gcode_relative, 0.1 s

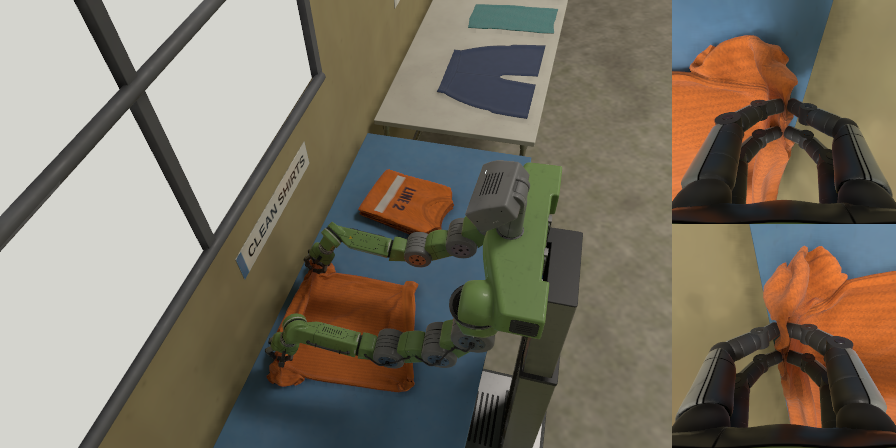R 744 -165 927, 45 0 -89, -88 14 -45, 0, tips 18 -10 144, 18 5 142, -18 8 143, -18 -8 143. L 744 224 927, 46 0 -89, 88 14 45, 0, tips 18 9 143, 18 -6 142, -18 -9 143, -18 7 143. Base. Camera 26 977 2710, 30 -58 -76, -94 -31 -13

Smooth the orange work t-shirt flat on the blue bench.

T1 G91 G1 X-5.1 Y-0.2 Z-7.1 A0.1 B1.4 C0.2 S0.0
T2 G91 G1 X-5.2 Y-0.3 Z-6.8 A0.1 B1.5 C0.0 S0.0
